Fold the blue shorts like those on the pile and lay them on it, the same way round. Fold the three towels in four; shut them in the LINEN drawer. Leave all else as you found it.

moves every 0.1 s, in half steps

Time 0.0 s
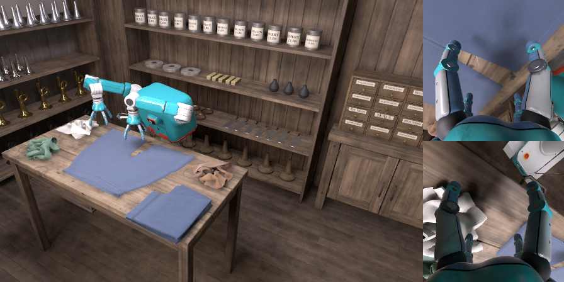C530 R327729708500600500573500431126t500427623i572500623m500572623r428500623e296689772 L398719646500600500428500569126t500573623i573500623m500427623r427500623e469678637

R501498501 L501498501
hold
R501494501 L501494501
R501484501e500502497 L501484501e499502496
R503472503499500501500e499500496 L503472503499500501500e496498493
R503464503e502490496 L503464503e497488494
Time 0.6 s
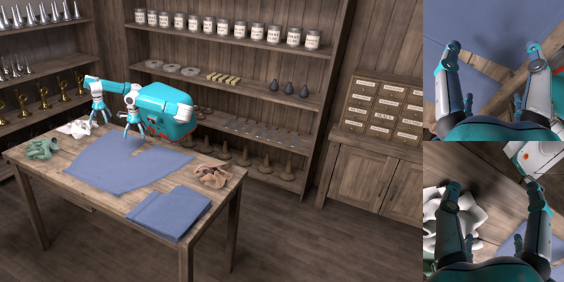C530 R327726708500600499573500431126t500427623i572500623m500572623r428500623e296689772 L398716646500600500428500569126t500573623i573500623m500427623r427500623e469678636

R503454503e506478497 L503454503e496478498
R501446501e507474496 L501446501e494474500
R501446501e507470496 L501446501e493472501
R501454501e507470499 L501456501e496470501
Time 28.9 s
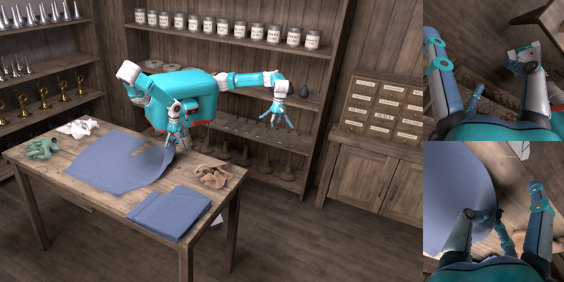C530 R457716623500600500583500444001t500488622i575500622m500502623r424500621e410614600 L592686624500600499439500421055t500534623i595500610m500466623r405500610e595647698

R499498499 B500497442
R499498499 L499500499 B500495434
B501493428
B501491426
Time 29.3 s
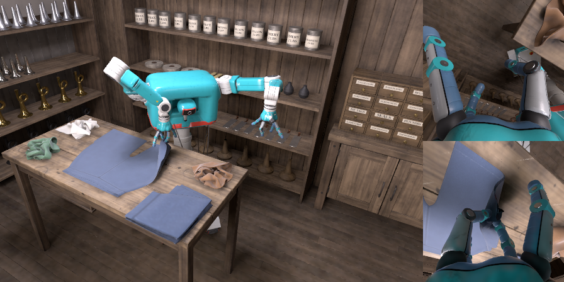C530 R442716625500600500570500428000t500488622i575500622m500502623r424500621e392614611 L575687599500600500424500435055t500534623i595500610m500466623r405500610e593647672

L499498499 B501488429
R499498501 B500486433
R499498501 B500483440
Rm500468468 B501481445
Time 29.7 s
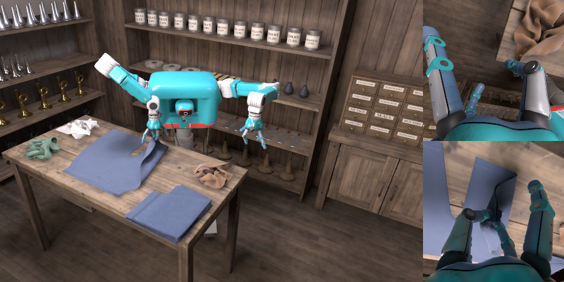C530 R428716630500600500554500416000t500488622i575500622m500502623r424500621e376614627 L553687577500600500413500451055t500534623i595500610m500466623r405500610e585647645

B501478456
B500476472
L506496503 B499475483
L504494507
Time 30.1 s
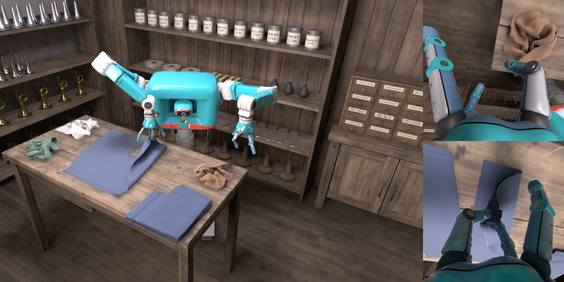C530 R424716632500600500547500412000t500488622i575500622m500502623r424500621e370614635 L544687570500600500409500458055t500534623i595500610m500466623r405500610e580647632

R500496503
hold
hold
hold
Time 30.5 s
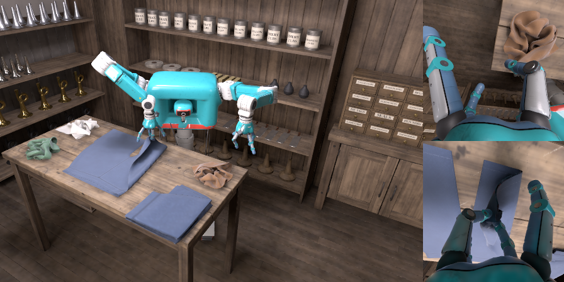C530 R423716631500600500547500412000t500488622i575500622m500502623r424500621e370614635 L544687569500600500409500458055t500534623i595500610m500466623r405500610e580646632

R500498503
hold
hold
B500500500
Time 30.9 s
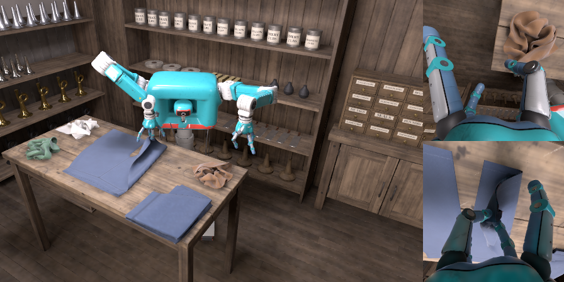C530 R423716632500600500547500411000t500488622i575500622m500502623r424500621e370614635 L544687569500600500409500459055t500534623i595500610m500466623r405500610e580646631

hold
R503498500 B499500499
L498496504 B498500497
R501496501 L497496503 B498500496
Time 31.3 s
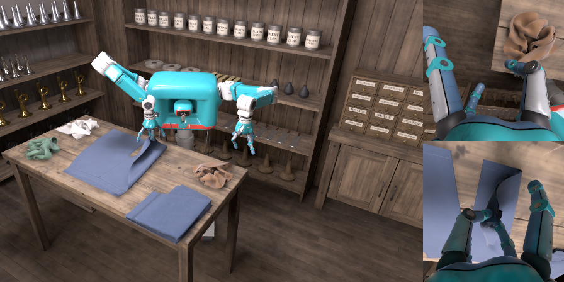C530 R424716631500600500546500411000t500488622i575500622m500502623r424500621e370614635 L543687569500600500409500459055t500534623i595500610m500466623r405500610e580646631

R501496499500498500500 L494496497500502500500 B498500494
R503498497 L493498496 B498500492
R503498500500498500500 L492496500 B499499491
R506496500500498500500 L492496500 B499499490
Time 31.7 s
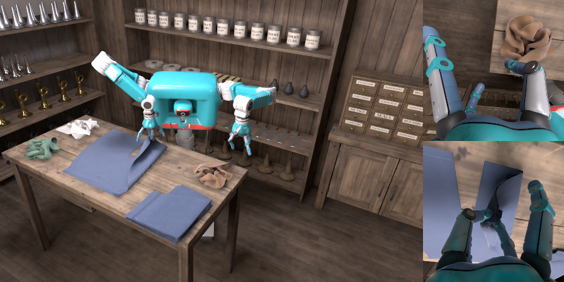C530 R423716632500600500546500411000t500488622i575500622m500502623r424500621e370614637 L539687567500600500408500462055t500534623i595500610m500466623r405500610e577647628

R507498496500496500500 L492498497500502500500 B499499489
R507498496 L493498498 B499498487
R507496496500496500500 L492496500 B500498486
R509496495500496500500 L493496501 B499497486
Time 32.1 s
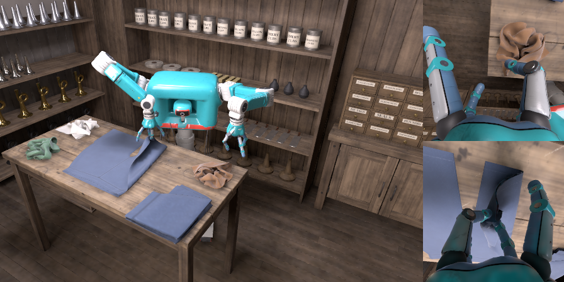C530 R422716632500600501545500411000t500488622i575500622m500502623r424500621e369615640 L533687563500600500406500466055t500534623i595500610m500466623r405500610e574647623

R510498493500496500500 L494498500500502500500 B499496485
R511498495499494501500 L496496501 B499496483
R512498492497494500500 L492496500 B498495483
R513498491499494499500 L493498498 B498494482
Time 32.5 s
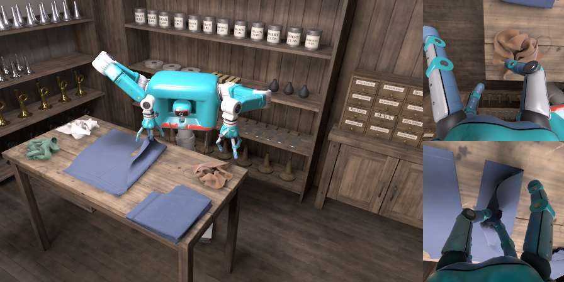C530 R422716632500600500544500410000t500488622i575500622m500502623r424500621e369615642 L525687559500600500404500471055t500534623i595500610m500466623r405500610e569647618

R514496492500494500500 L493496501 B498494480
R513498491500492500500 L489498500500502500500 B497493481
R514498489500492500500 L493498501 B497492480
R516496491500492500500 L494496503 B497491477
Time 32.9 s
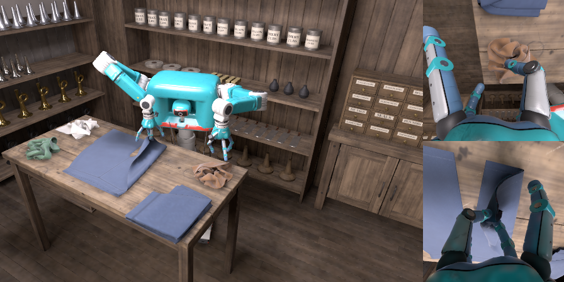C530 R422716632500600500544500410000t500488622i575500622m500502623r424500621e368616646 L515687556500600500402500478055t500534623i595500610m500466623r405500610e563647610

R514498489500492500500 L490496501 B497490478
R517498489500492500500 L493498501 B496489477
R519496488500492500500 L494498503 B496488477
R520496489500492500500 L496496504 B496487476
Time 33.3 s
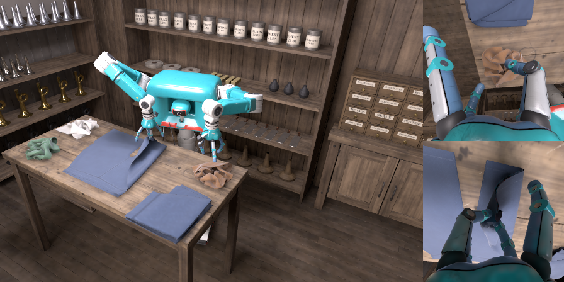C530 R421716632500600500543500410000t500488622i575500622m500502623r424500621e368618650 L504687552500600500401500485055t500534623i595500610m500466623r405500610e557647603

R517498489500492500500 L491498503500502500500 B496486476
R517498486500490500500 L493498501 B495485476
R519498488499490501500 L494496503 B495484475
R520498489499490501500 L496494504 B495483473
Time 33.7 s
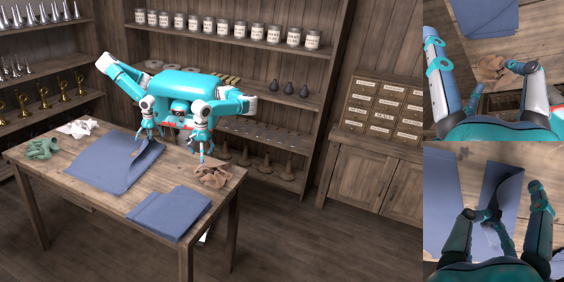C530 R421716632499600500543500410000t500488622i575500622m500502623r424500621e368619654 L493687550500600500400500493055t500534623i595500610m500466623r405500610e549647596

R519498488499490499500 L491496503 B495482474
R520498486499490499500 L494498503 B495481475
R522496488500490500500e519502488 L496498504 B496480474
R520496489500490500500 L496496504 B496478474
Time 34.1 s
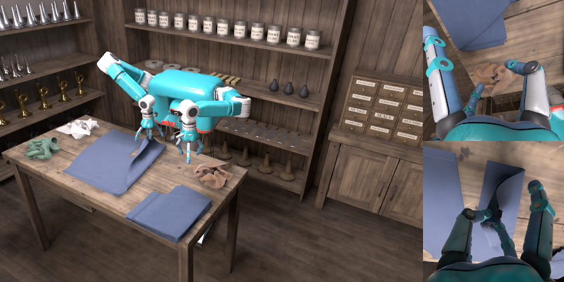C530 R421716633500600500543500410000t500488622i575500622m500502623r424500621e368620659 L480687549500600500400500501055t500534623i595500610m500466623r405500610e540647590

R519498485500492500500 L496498504 B495477477
R523498487500490500500 B495476476
R522496491500490500500 L497496506499500501500 B496475471
R516498491500492500500 L489496505 B496474473
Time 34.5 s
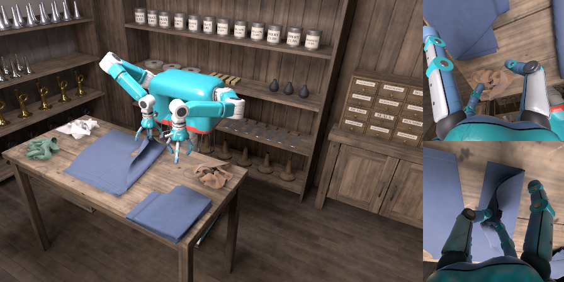C530 R421716633500600500543500410000t500488622i575500622m500502623r424500621e369622663 L469687549500600500400500508055t500534623i595500610m500466623r405500610e532647584

R517498486500492500500 L493498501 B496473477
R524496488499490501500 L506496503 B497472475
R522496491499490501500 L501494507 B497471476
R517498489499490499500 L498498504 B497470480
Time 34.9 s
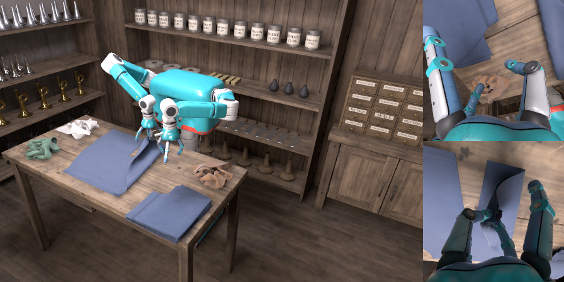C530 R421716632500600500544500410000t500488622i575500622m500502623r424500621e371623666 L460687549500600500401500514055t500534623i595500610m500466623r405500610e525646581

R522498488500492500500 B498469476
R517496492500492500500 L497496506 B499468475
R513498491500492500500 L494498505 B499467481
R519498488500492500500 L506498503500498500500 B499466482
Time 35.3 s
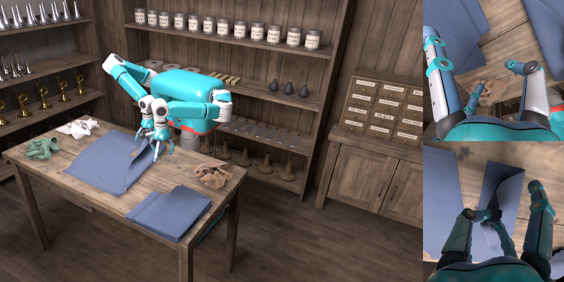C530 R422717632500600500544500410000t500488622i575500622m500502623r424500621e372625670 L451687550500600500402500520055t500534623i595500610m500466623r405500610e518647577

R523496492500492500500 B499466479
R514496495500494500500 L498496504 B500465479
R511498495500494500500 L494498503 B501464478
R512498492500494500500e513498493 L496498504 B501464482
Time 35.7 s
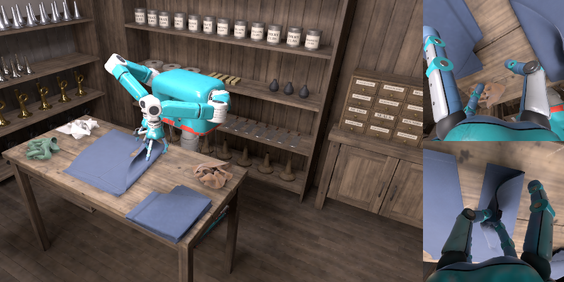C530 R422716633500600500544500410000t500488622i575500622m500502623r424500621e373626673 L443687552500600500403500525055t500534623i595500610m500466623r405500610e512647574

R514498492500494500500 L507498502 B502462487
R519496494499494501500 L514494503500498500500 B502462484
R511496495497494500500 L503496503 B503462488
R511498495500494500500 L506498500 B503461489
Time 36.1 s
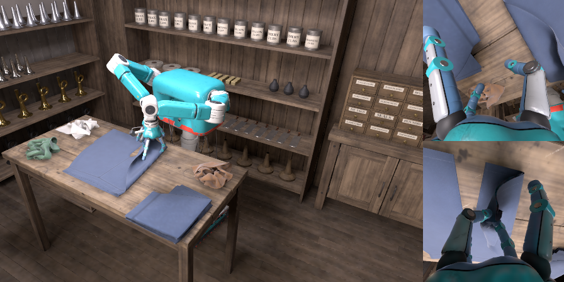C530 R423716633500600500545500411000t500488622i575500622m500502623r424500621e376626675 L439687553500600500404500528055t500534623i595500610m500466623r405500610e509646573

R511498495500496500500 B504461490
R511496498500496500500 L508496503499498501500 B504460490
R506496497 B505460492
R509498497500496500500 L506498500500498500500 B505460494
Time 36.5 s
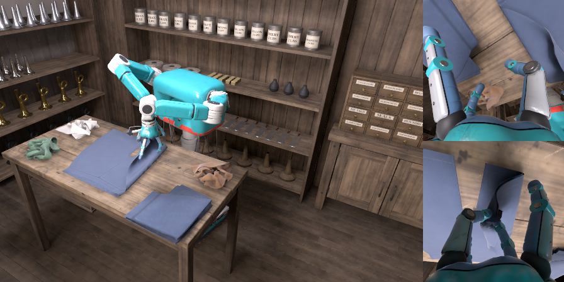C530 R423716633500600500544500410000t500488622i575500622m500502623r424500621e376627676 L436687554499600499405500530055t500534623i595500610m500466623r405500610e507646571

R507498496 L508498500 B505459499
R510498496500496500500 L517496498500496500500
R509496497 L516496499
L507498502
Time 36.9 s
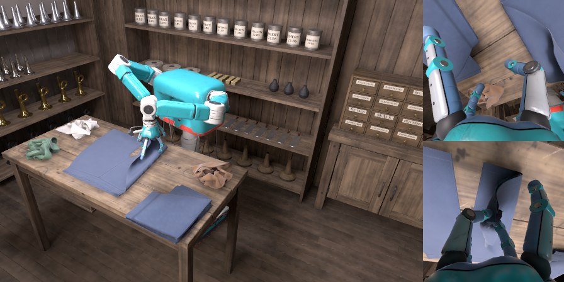C530 R424716632500600500547500412000t500488622i575500622m500502623r424500621e377628676 L439687553500600500404500528055t500534623i595500610m500466623r405500610e508646571

hold
hold
hold
hold
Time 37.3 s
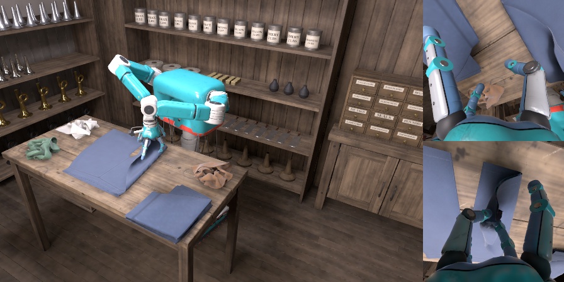C530 R424716632500600500547500412000t500488622i575500622m500502623r424500621e377628675 L439687553500600500404500528055t500534623i595500610m500466623r405500610e509646571

hold
L499496501
hold
hold
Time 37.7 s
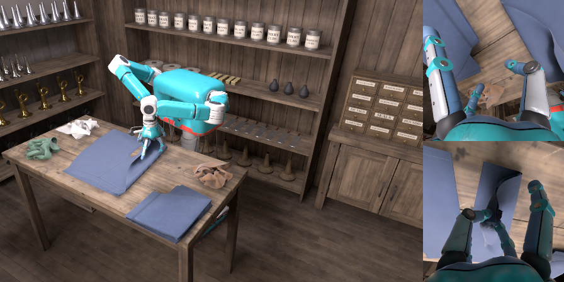C530 R424716632500600500547500412000t500488622i575500622m500502623r424500621e377628675 L439687553500600500404500528055t500534623i595500610m500466623r405500610e508646571

B500500500
R503498500 B500500498
R504496502 L494496511 B503500498
R510498493500496500500 L503498497 B505499499
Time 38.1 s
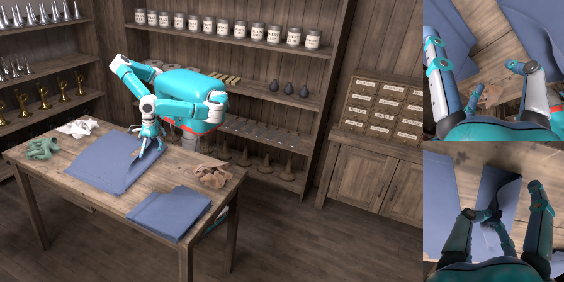C530 R424716633500600500546500411000t500488622i575500622m500502623r424500621e378628677 L437686555500600499404500529055t500534623i595500610m500466623r405500610e507646571

R510498490500494500500 L497502497 B503499493
R510496499 L487496507500504500500 B502499486
R507496502500498500500 L474492513500506500500 B502499479
R506498497500498500500 L471496510500506500500 B501499475
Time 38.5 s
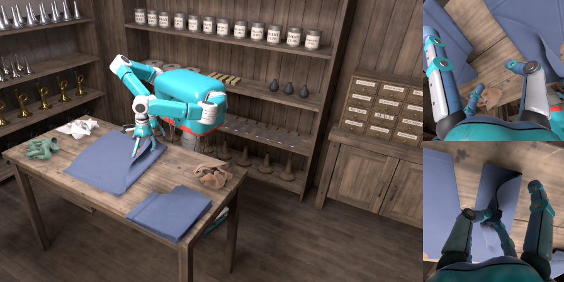C530 R423716633500600500545500411000t500488622i575500622m500502623r424500621e378629678 L428686556500600500406500535055t500534623i595500610m500466623r405500610e500646570

R507498493500496500500 L477500508 B500498475
R514496492500494500500 L488496508499502501500 B500497475
R519496491500492500500 L496494507 B500496476
R519498491500492500500 L498498504 B500495477
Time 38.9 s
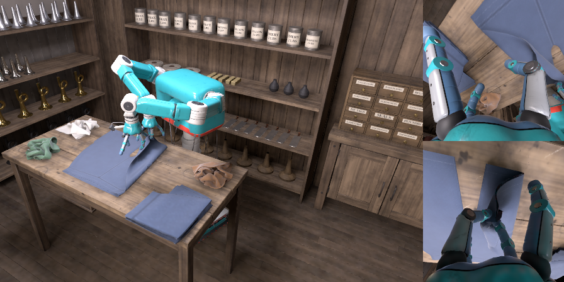C530 R422716634500600500544500410000t500488622i575500622m500502623r424500621e379630682 L416687560499600500410500543055t500534623i595500610m500466623r405500610e489646569

R517498489499492501500 B501494479
R517498489499492501500 L504496504 B501493481
R517498492500492500500 L507496502500498500500 B501492484
R517496492500492500500 L511496500 B501491486
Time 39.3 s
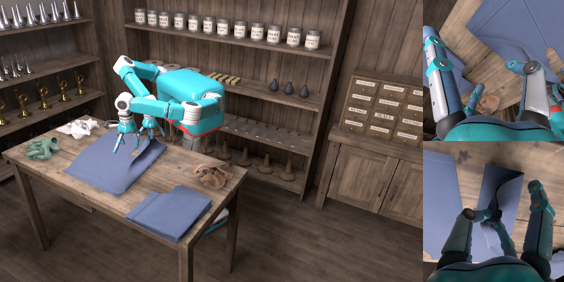C530 R423716634500600500544500410000t500488622i575500622m500502623r424500621e381631684 L410687563499600500412500547055t500534623i595500610m500466623r405500610e482646567

R513496493500494500500 L510496499500498500500 B501490489
R510498496500496500500 L511496498500496500500 B502490492
R509498497500496500500 L514496498
R506498497 L511498498500498500500
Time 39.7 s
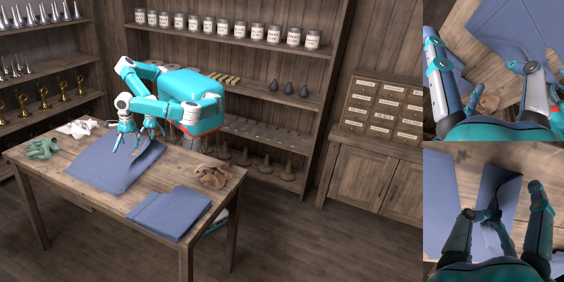C530 R424716633500600500546500411000t500488622i575500622m500502623r424500621e383632685 L410686564500600499412500547055t500534623i595500610m500466623r405500610e482646566

R506496497500498500500 L513498496500498500500
R504496499 L511498498500498500500
R503498500
hold
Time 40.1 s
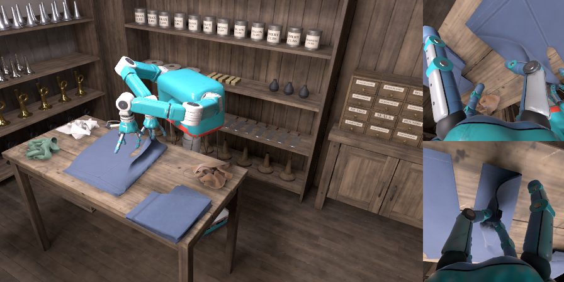C530 R425716633500600500546500411000t500488622i575500622m500502623r424500621e383633684 L412687563500600500411500546055t500534623i595500610m500466623r405500610e484646566

R503498500 L503496500
hold
hold
hold
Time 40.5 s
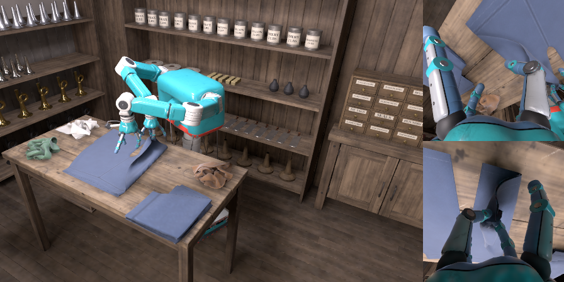C530 R425716633500600500546500411000t500488622i575500622m500502623r424500621e383633684 L412687563500600500411500546055t500534623i595500610m500466623r405500610e484646566

L497512494 B500500500
L489530486
L484550477500502500500
L476562465
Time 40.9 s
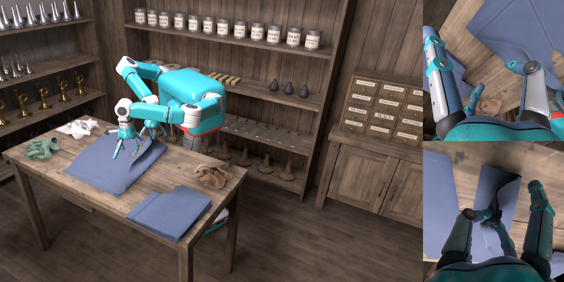C530 R425716633500600500546500411000t500488622i575500622m500502623r424500621e384633685 L409695559500600500411500547055t500534623i595500610m500466623r405500610e482650566

L474574464500502500500
L476570465500502500500
L476568468500502500500
L476570465
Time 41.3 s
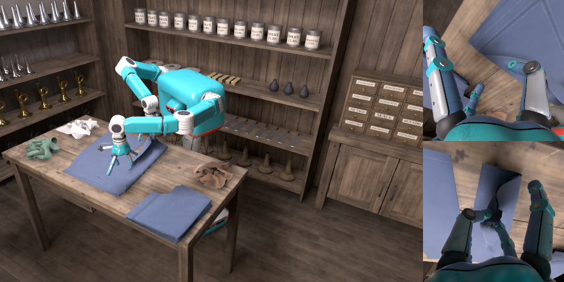C530 R425716633500600500546500411000t500488622i575500622m500502623r424500621e384633684 L403711551500600500412500548055t500534623i595500610m500466623r405500610e475658567

L476570465499502501500
L478570468
L482572475500502500500
L488574481
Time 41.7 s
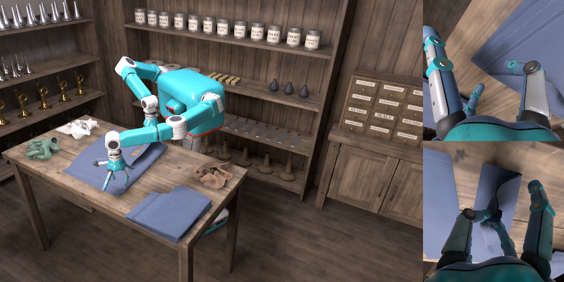C530 R425716633500600500546500411000t500488622i575500622m500502623r424500621e383633684 L398727545500600501413500549055t500534623i595500610m500466623r405500610e466667572

L493562487
L497544494
L500520500
hold
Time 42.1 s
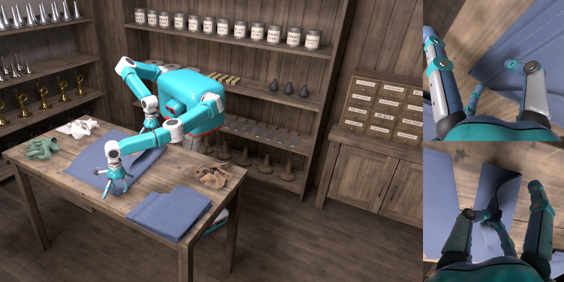C530 R425716633500600500546500411000t500488622i575500622m500502623r424500621e383633684 L397736543500600500413500549055t500534623i595500610m500466623r405500610e462673575

hold
L501496501
L501500501
L501502501
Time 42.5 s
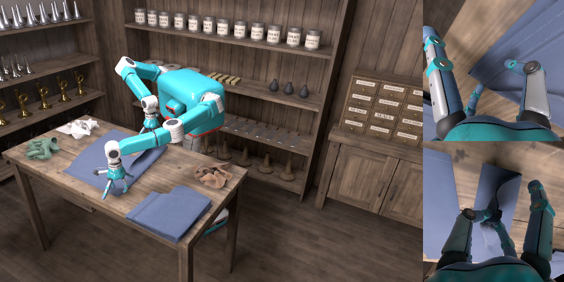C530 R425716633500600500546500411000t500488622i575500622m500502623r424500621e383633684 L397736543500600500413500549055t500534623i595500610m500466623r405500610e462673575

L501502501
L501502501
L500504500
L500504500
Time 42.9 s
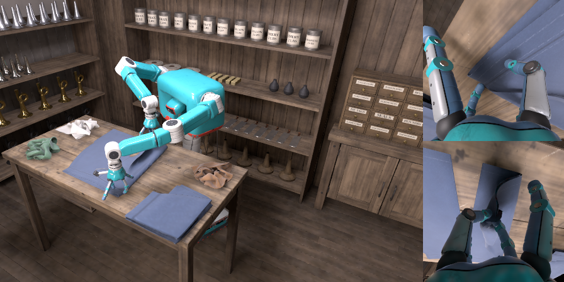C530 R425716633500600500546500411000t500488622i575500622m500502623r424500621e383633684 L397738543500600500413500549055t500534623i595500610m500466623r405500610e462674575

L501504501
L501504501
hold
L501504501t500501501
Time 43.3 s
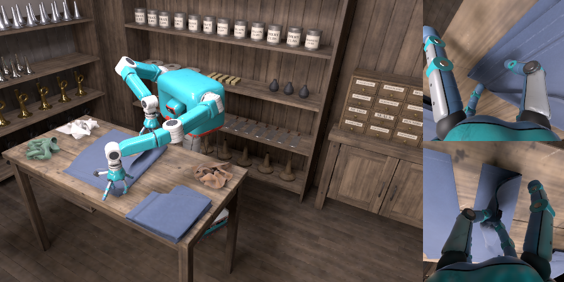C530 R425716633500600500546500411000t500488622i575500622m500502623r424500621e383633684 L397738543500600500413499549054t500533623i595500610m500466623r405500610e462674575

hold
hold
L503504500499500499500t500502501
hold
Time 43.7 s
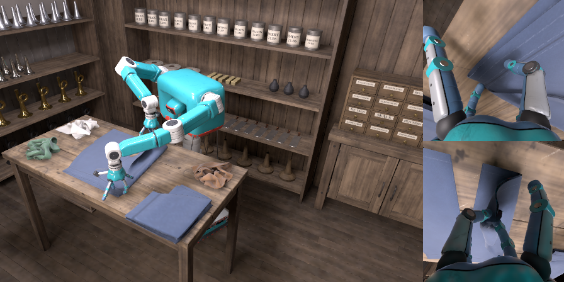C530 R425716633500600500546500411000t500488622i575500622m500502623r424500621e383633684 L397738543499600500413499549054t500533623i595500610m500466623r405500610e462674575

Lt500497500m500505500
L501504501t500495500
L500504503m500505500
L500504503t500495500m500505500
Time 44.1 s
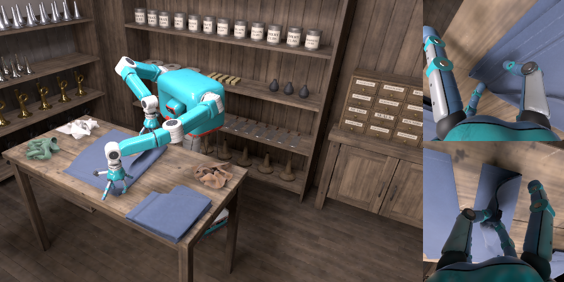C530 R425716633500600500546500411000t500488622i575500622m500502623r424500621e383633684 L397738544499600500413499549047t500530623i595500610m500470623r405500610e462674575

L500504503t500495500m500506500
L498504504t500495500
L497506503t500495500m500506500
L499506501t500495500m500506500
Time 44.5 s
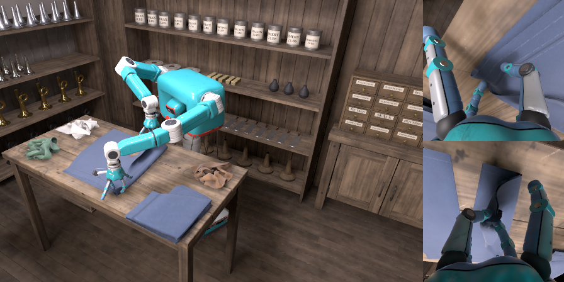C530 R425716633500600500546500411000t500488622i575500622m500502623r424500621e383633684 L395738544499600500413499549036t500525623i595500610m500475624r405500610e460674576

L500504503t500496500m500506499
L500504503t500496500m500506499
L500504503t500496500m500506499
L500504503t500496500m500505500
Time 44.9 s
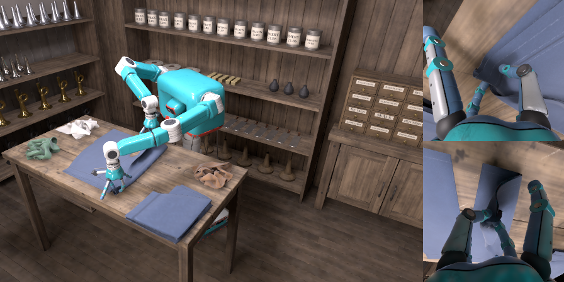C530 R425716633500600500546500411000t500488622i575500622m500502623r424500621e383633684 L395738545499600500413499549026t500521623i595500610m500481623r405500610e459675577

L500504503t500496500m500505500
L500504503t500496500m500505500
L499504501t500496501m500505500
L499504501t500496501m500505500
